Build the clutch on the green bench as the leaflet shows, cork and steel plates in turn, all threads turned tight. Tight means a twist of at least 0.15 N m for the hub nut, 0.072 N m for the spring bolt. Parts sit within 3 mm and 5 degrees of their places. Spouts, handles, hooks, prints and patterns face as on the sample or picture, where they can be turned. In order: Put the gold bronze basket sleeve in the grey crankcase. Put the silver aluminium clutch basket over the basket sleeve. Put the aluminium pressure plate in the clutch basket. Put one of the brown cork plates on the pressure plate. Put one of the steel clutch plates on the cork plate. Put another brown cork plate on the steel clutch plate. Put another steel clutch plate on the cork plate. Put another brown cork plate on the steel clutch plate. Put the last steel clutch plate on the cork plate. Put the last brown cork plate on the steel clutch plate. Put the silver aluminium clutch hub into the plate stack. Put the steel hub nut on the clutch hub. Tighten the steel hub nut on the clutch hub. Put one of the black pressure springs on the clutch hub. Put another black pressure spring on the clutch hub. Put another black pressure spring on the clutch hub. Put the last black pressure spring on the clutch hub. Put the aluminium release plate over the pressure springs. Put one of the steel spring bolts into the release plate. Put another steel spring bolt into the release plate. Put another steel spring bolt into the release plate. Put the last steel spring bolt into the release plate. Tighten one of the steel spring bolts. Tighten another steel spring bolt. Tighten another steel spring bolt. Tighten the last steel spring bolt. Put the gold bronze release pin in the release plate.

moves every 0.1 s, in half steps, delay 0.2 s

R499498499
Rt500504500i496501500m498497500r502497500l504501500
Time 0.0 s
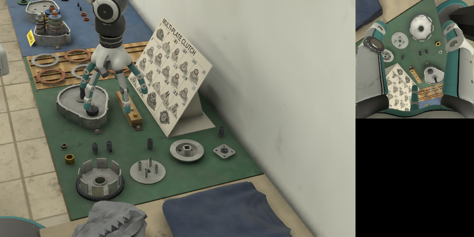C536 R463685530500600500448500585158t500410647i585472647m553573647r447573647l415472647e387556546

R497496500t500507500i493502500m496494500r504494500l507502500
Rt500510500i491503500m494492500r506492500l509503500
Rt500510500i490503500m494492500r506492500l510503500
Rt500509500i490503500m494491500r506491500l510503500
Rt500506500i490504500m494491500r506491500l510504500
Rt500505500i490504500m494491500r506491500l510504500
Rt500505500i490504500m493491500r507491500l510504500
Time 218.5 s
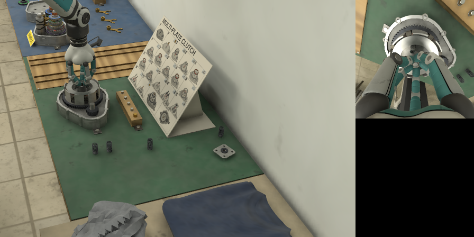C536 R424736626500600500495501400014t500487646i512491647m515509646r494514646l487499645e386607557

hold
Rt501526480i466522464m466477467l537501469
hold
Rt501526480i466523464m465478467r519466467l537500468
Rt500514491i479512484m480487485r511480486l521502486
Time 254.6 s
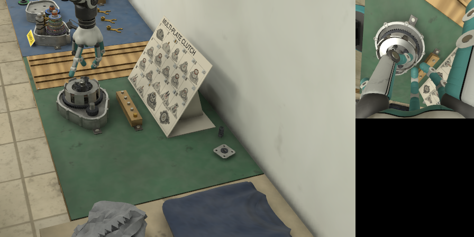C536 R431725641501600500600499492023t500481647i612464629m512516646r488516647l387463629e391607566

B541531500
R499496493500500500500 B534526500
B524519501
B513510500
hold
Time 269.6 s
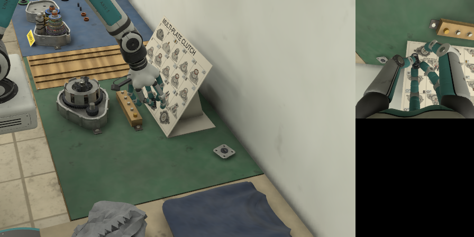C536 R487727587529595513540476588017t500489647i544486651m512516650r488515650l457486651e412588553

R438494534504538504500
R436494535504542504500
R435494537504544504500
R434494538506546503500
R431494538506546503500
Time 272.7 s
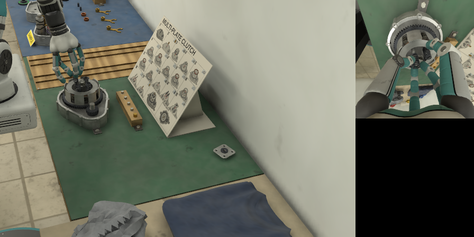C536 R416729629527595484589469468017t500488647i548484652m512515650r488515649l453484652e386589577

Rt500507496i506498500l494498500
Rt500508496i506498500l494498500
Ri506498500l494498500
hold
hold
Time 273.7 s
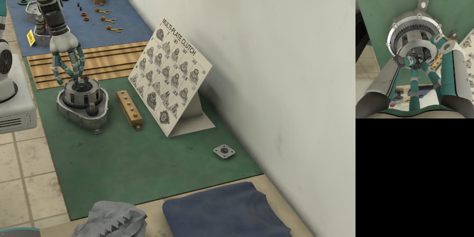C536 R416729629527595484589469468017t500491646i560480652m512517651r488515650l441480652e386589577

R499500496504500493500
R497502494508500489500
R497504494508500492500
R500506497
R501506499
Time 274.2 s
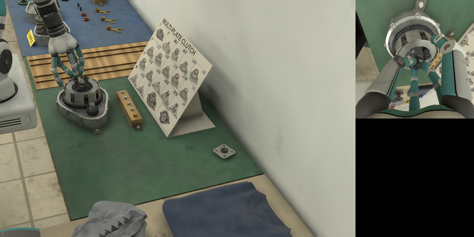C536 R416730628532594487588466467017t500492646i560480652m513517651r487515650l441480652e385589577

R500508500
hold
hold
hold
R500504497
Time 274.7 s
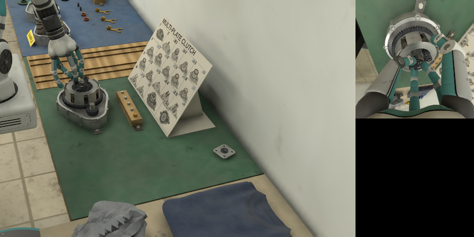C536 R416732628533594488588465466017t500492646i560480652m513517651r487515650l441480652e385590578

R500510497501500501500
R499514499
R497516497
R499514499
R500512497
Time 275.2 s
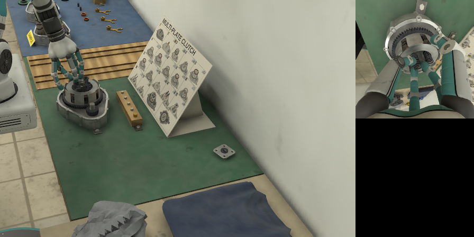C536 R416734628532594489588466466017t500492646i560480652m513517651r487515650l441480652e385590579

R500506497
hold
hold
Rt500496501i506498499m500503500r499502500l494498499
hold
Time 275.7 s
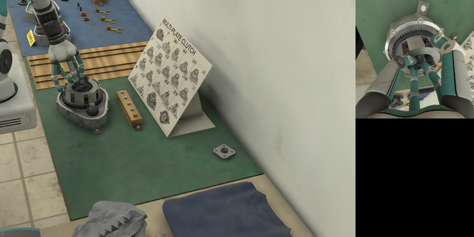C536 R416737628532594489588466466017t500492646i560480652m513517651r487515650l441480652e385592581

Rt500496501i506498499m500503500r499503500l494498499
Rt500496501i506498499m500503500l494498499
Rt500496501i506498499m500503500r500500499l494498499
Rt500496501i506498499m502502500l494498499
Rt500498499i506498499l494498499
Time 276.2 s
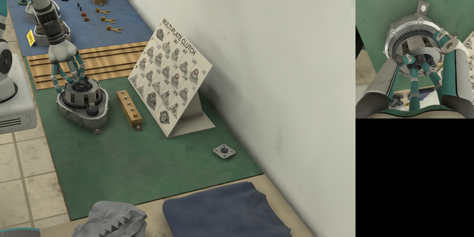C536 R416737628532594489588466466024t500487647i568478650m513520651r486518650l433478651e385592581

Rt500498499i506498499m502501500l494498499
Rt500498499i506498498m502501500l494498499
Rt500496500i506498498m503501500l494498498
Rt500495501i506498498m503501500l494498498
Rt500494501i506498498m504501499l494498498
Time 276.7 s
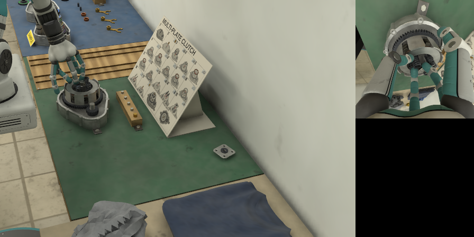C536 R416737628532594489588466466027t500483647i576475649m515521650r487517649l425475649e385592581

Rt500494502i506498498m503501500l494498498
Rt500496501i506498498m503501500l494498498
Rt500492502i506498498m502502499l494498498
Rt500492503i506498498m500503500l494498498
Rt500492503i506498497m499504500l494498498
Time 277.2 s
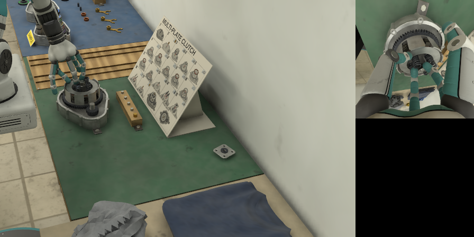C536 R416736628532594489588466466031t500477648i585472646m517521649r487517649l416472646e385591581

R500498497t500492502i510497495m496500497l489497494
R500492497t500490502m496499497
R501484496500500503500t500490503m497497497l493498496
R503476494503500511500t500499500m500498499
R503474494507500521500t500509497m501498500r500501499
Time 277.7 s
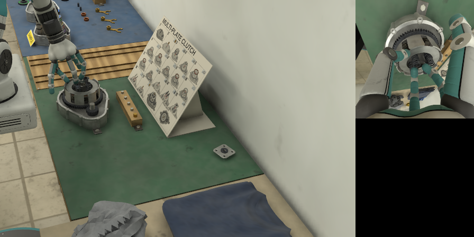C536 R416735628532594489588466466036t500468650i596469641m513522646r487517649l404469641e385591581

R501480496510500530500t500511496m501499501r499502499
R503484497513500533500r499502498
R504484499511500531500r499502499
R503484497510500527500
R501488499t500501500
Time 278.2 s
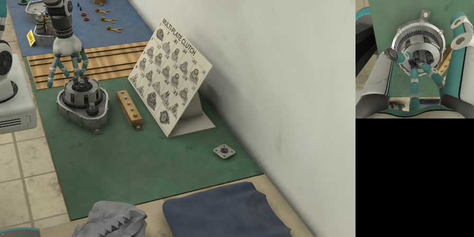C536 R416730628509599496593490464031t500476647i597468640m514520647r486518647l402468640e388587572

Rr500501500
R499500499500500500500
hold
Rt500499500m501501500r499501500
Rt500487504i504499498m508510504r492511504l497499498
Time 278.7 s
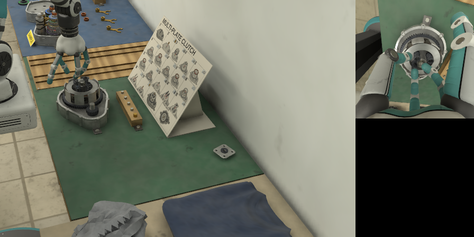C536 R416729628500600499593500464031t500478647i597468640m514520647r486519647l402468640e391587570

Rt500464507i508497495m521528506r479529506l492497495
Rt500448503i513496491m530540503r471540503l490497493
Rt500446496i512496490m530541497r469543496l488496491
Ri508497493m522530493
Rt500482495m512517495
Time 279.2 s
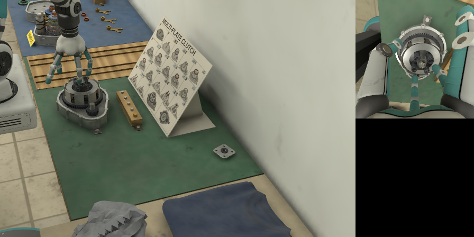C536 R416729628500600499593500464108t500436653i607465634m536550653r464550653l394466635e391587570

Ri502499498
Rm502503499r498503499
Rt500505499m499499499r501499499
Rt500518504m489485505r511485505
Rt500522506m489485505
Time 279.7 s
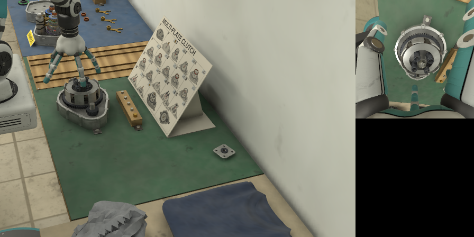C536 R416729628500600499593500464158t500410647i612463629m553573647r447572647l388464630e391587570

Rt500523505m489485504r511485504
Rt500515502m490486503r510486503
Rm492489501r508489501
Rt500506499m493490500r507491500
Rt500507498r504494499
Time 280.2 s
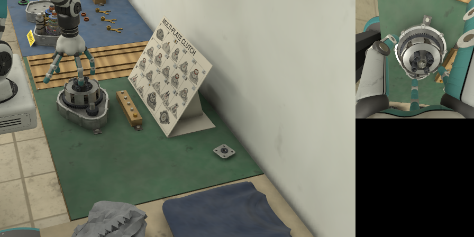C536 R416729628500600499593500464113t500438653i613463629m539553652r462553652l388464630e391587570

Rt500509498m496494499r504495499
Rt500511497m496495499r503495499
Rt500511495m496495498r503495498
Rt500508496m497496498r503496498
Rt500504498m497496498r503496498
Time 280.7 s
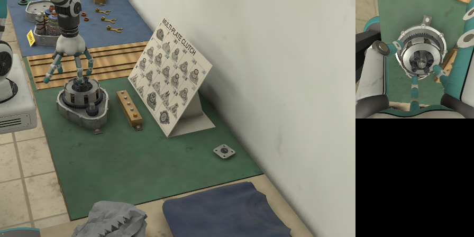C536 R416729628500600499593500464088t500451650i613463629m531543651r469543651l388464630e391587570

R504496496t500503497m495493494r505493494
R520496489500498500500t500505493m494491490r507491490
R537494480500496500500t500508489m493490487r507490487
R551494472500494500500t500510489m494491488r506491488
R564494465500492500500t500511493m494492492r506492492
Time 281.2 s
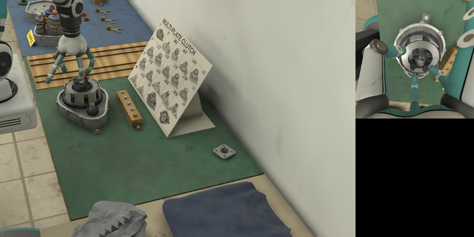C536 R419728627500600499594500465063t500460642i613463629m524532643r477532643l388464630e391586569

R575496453500490500500t500507499i500500501m499499500r501499500
R583500445500488500500t500495504m501501500r499501500
R586506439500486500500t500495502m499499499r501499499
R585510435501486499500t500498497
R583512434500486497500t500505495
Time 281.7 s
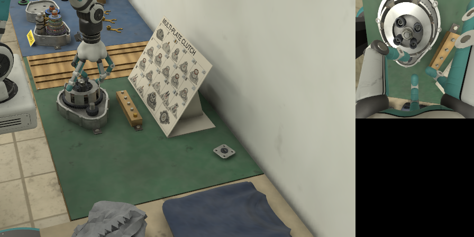C536 R438728616499600500596501474048t500468637i613463629m519526635r481526635l388464630e397586565

R583512434499484499500t500505497m498497499r502497499
R585512435499482499500
R585510435499482499500
R583510434499482499500t500501500
R583512434501482499500
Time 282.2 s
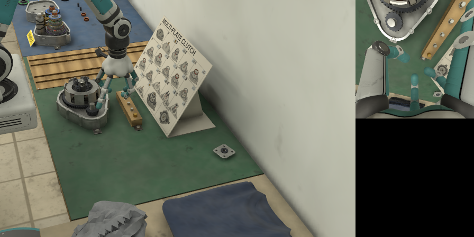C536 R461732599499600500599501488040t500471633i612463629m516522633r484522633l388464630e409589562

R583512434501482499500t500501500
R583512434499482499500t500501500
R582510435499482499500
R582510435499482499500
R583510434499482499500
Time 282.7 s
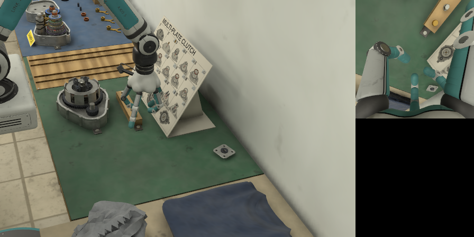C536 R484735582499600500600501505038t500473632i612463629m516522632r484522632l388464630e422594557

R585512435500482497500
R583512436501484499500
R583514439500484500500
R588518449499482499500
R592522465499482499500
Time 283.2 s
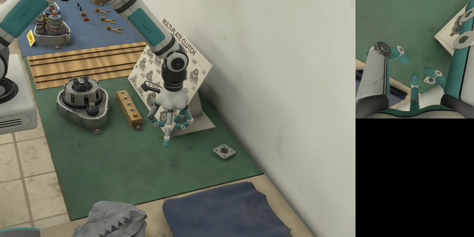C536 R507739565499600501598501522038t500473632i612463629m516522632r484522632l388464630e435603550

R593530489500484497500
R593536509500486497500
R590538523499486499500
R586536527500488500500
R575532527501490499500
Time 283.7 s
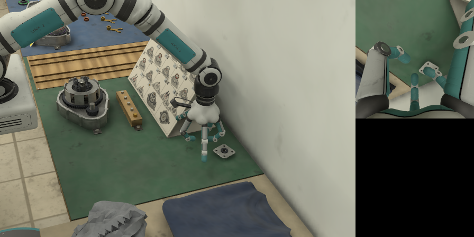C536 R533747560499600500593501536038t500473632i612463629m516522632r484522632l388464630e451620548

R562528523500492497500
R548520517500494497500
R534514511
R518506504
hold
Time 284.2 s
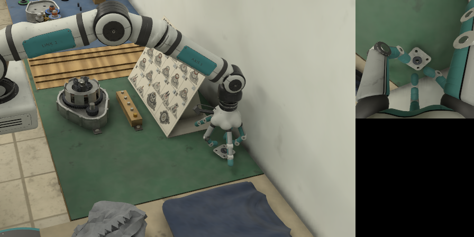C536 R550755566499600500590501544038t500473632i612463629m516522632r484522632l388464630e461644551

hold
hold
hold
R499498501
hold
hold
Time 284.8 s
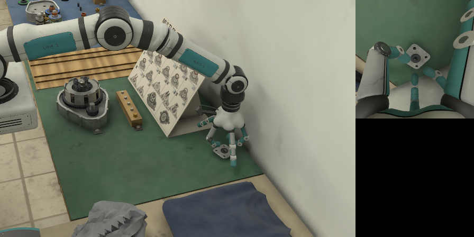C536 R552755567500600500590500544038t500473632i612463629m516522632r484522632l388464630e462647551

hold
R500510500
R501522501501498499500
R501530501
R499528499
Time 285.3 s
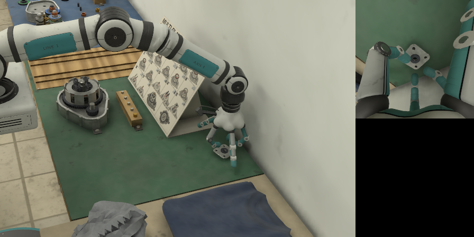C536 R552757567500600500590500544038t500473632i612463629m516522632r484522632l388464630e462648552

R497522500
R497514500
R499506499
hold
hold
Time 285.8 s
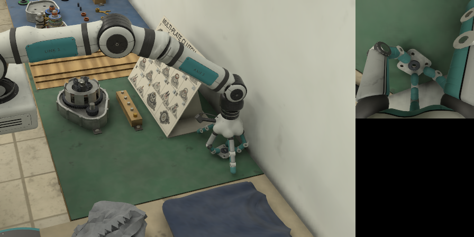C536 R552763568500600500590500545038t500473632i612463629m516522632r484522632l388464630e463653552

hold
hold
hold
R496500499
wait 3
Rt500503500m498497500r502497500
Rt500504500m497496500r503496500
Rt500504500
Rt500504500m497496500r503496500
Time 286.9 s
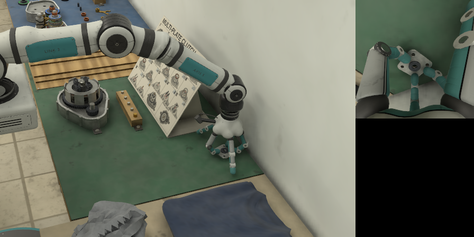C536 R552764567500600500590500545037t500474632i612463629m516521632r484521632l388464630e463653552

Rt500504500m497496500r503496500
hold
Rt500504500m497496500r503496500
Rt500504500m497496500r501499500
Rt500499500m499500500
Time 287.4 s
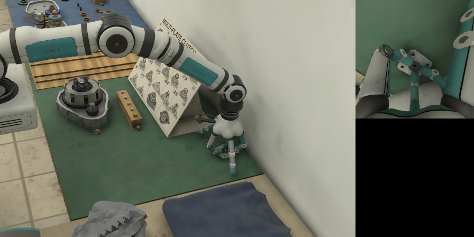C536 R552764567500600500590500545023t500480632i612463629m511516632r489516632l388464630e463653552

Rt500502498i499501501m498498498r502498498l501500501
Ri497501503l504501504
Rt500503498i496502504m498497498r502497498l505502505
Ri496502504l504501503
Ri497501502
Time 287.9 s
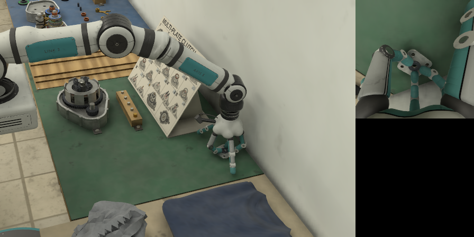C536 R552764568500600501590500545021t500481632i612464630m511515632r489515632l388464630e463653552

hold
R497492497i499500500l498500499
R496480499
R486472497500498500500
R469470491500496500500t500504498i503499497m498497498r502497498l499500499
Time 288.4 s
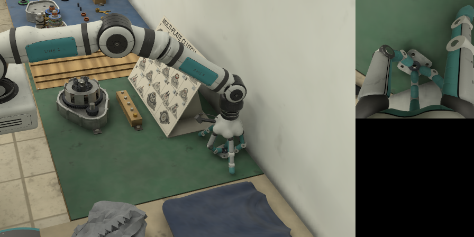C536 R552763567500600500590500545020t500481632i604466637m510514632r489514632l396466637e463653552

R449470486500492500500i503499498r503497498l501500501
R432466483500488500500t500505497i502499498m497496497r503496497l503501502
R417462482500484500500i502499499l504501503
R407458477499480501500t500506496m496495496r504495496
R401456477499478501500t500507496i500500499l505501503
